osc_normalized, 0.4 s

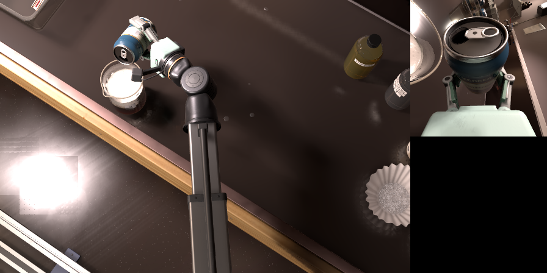R 695 662 175, 21 94 -26, 38 16 91, 64. Camera 254 186 1412, 24 15 -96, 55 -84 1

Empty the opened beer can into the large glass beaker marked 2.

[0.029, -0.002, -0.048, -0.068, 0.450, 0.001, -0.29]
